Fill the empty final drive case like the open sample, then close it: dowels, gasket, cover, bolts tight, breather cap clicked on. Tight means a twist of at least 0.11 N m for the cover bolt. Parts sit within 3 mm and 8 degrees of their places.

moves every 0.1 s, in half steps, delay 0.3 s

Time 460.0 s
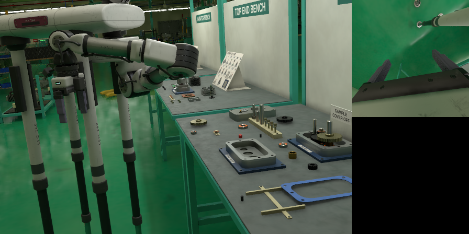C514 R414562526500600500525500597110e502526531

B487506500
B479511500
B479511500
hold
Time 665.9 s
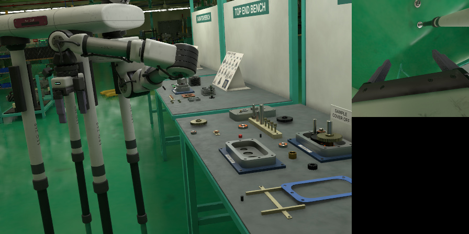C514 R414562526500600500525500597110e501526531

B480510500
B478511500
B486507500
hold
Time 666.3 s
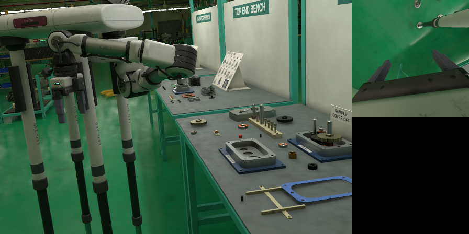C514 R411562528500600500525500597110e498526534

hold
hold
hold
hold
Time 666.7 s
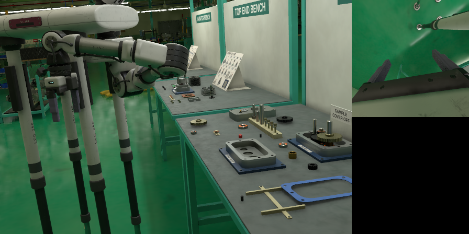C514 R408562531500600500525500597110e495526537

hold
B502499500
B510494500
B518489500
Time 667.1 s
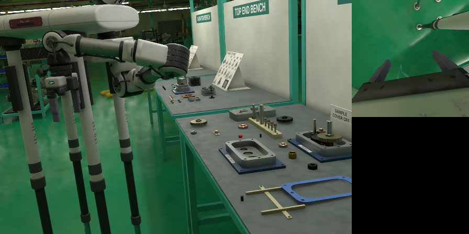C514 R408562531500600500525500597110e495526537

B520488500
B513493500
hold
hold
